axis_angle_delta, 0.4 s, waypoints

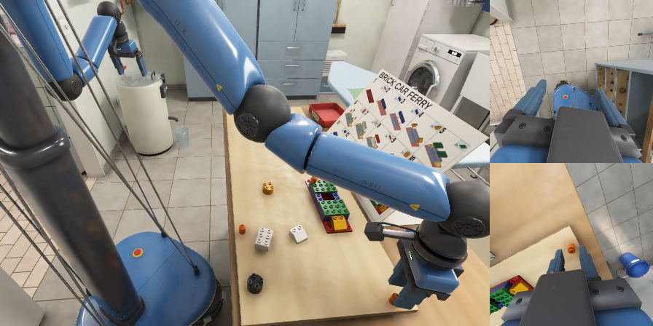R 63 -787 53, 0 0 -100, -95 -32 0, 31. L 412 304 160, 21 6 -98, 34 -94 2, 94. Base. Camera -294 -650 531, 69 39 -61, 51 -86 2

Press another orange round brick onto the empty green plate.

right position: 0.0 -0.1 -0.3; rotation: 0.00 0.00 -1.00 8.2
left position: 0.0 0.0 0.0
base: 0.0 0.0 0.0
